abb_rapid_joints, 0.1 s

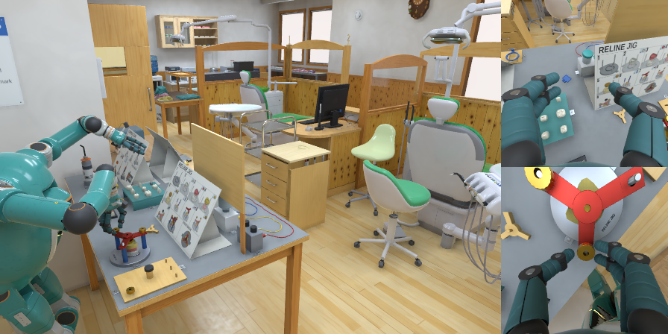R joints 85 57 -61 125 90 -96 -145, 364 -123 102, 2 0 -100, -62 -78 -1, 29, tips 0 -24 145, 12 23 146, -12 22 147. L joints 89 84 -45 138 -117 83 -13, 484 215 314, 82 -5 -57, -3 -100 5, 73, tips 0 46 145, 12 -45 147, -12 -44 147. Torso joints 467. Base. Camera 549 -1422 801, 26 90 -35, 96 -28 -1
T_ROB_R: MoveAbsJ [85.1,56.5,-60.7,125.4,89.9,-95.7,-145.2], vmax, fine, tool0;
T_ROB_R: g_MoveTo 29.2;
T_ROB_R: Set_thumb [0.0,-23.8,145.2];
T_ROB_R: Set_index [11.5,22.6,146.5];
T_ROB_R: Set_middle [-11.5,22.4,146.9];
T_ROB_L: MoveAbsJ [88.6,84.2,-44.9,137.6,-117.1,82.8,-12.7], vmax, fine, tool0;
T_ROB_L: g_MoveTo 72.8;
T_ROB_L: Set_thumb [0.0,45.6,145.4];
T_ROB_L: Set_index [11.5,-44.5,146.7];
T_ROB_L: Set_middle [-11.5,-44.1,146.6];
Set_torso [466.9];
Set_base [0.0,0.0,0.0];

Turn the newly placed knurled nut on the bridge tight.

T_ROB_R: MoveAbsJ [85.2,56.4,-60.8,125.2,89.9,-95.8,-145.4], vmax, fine, tool0;
T_ROB_R: Set_index [11.5,22.7,146.4];
T_ROB_R: Set_middle [-11.5,22.7,146.8];
T_ROB_L: g_MoveTo 73.7;
T_ROB_L: Set_thumb [0.0,46.4,145.4];
T_ROB_L: Set_index [11.5,-45.4,146.7];
T_ROB_L: Set_middle [-11.5,-44.4,146.6];
Set_base [-0.1,0.0,0.0];
